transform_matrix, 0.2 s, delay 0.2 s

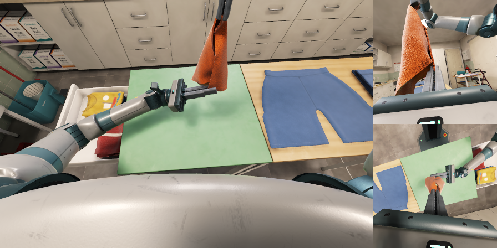R 495 -85 1288, -1 0 -100, 34 94 0, 3. L 463 -97 1059, -10 -92 37, -99 11 -1, 3. Base. Head 0 63. Camera 119 0 1467, 45 0 -89, 0 -100 0
right matrix: -0.940 0.340 -0.006 0.495 0.340 0.940 0.001 -0.085 0.006 -0.001 -1.000 1.288; gripper: 0.003
left matrix: 0.033 -0.994 -0.103 0.463 0.372 0.108 -0.922 -0.097 0.928 -0.008 0.373 1.059; gripper: 0.003
base: 0.000 0.000 0.000
head: -0.001 1.101

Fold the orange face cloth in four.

right matrix: -0.925 0.381 0.002 0.493 0.381 0.924 0.028 -0.084 0.008 0.026 -1.000 1.286
left matrix: 0.029 -0.995 -0.095 0.461 0.331 0.099 -0.938 -0.088 0.943 -0.005 0.333 1.058
